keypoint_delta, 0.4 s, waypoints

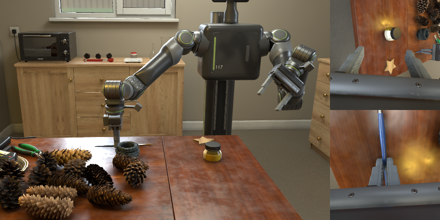R -177 485 1198, 2 100 0, 7 0 -100, 6. L 370 297 1150, -62 70 -35, -76 -64 8, 75. Camera 498, 0 28 96, 100 -1 0

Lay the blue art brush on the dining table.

R500501500499499518501499482 L500500500
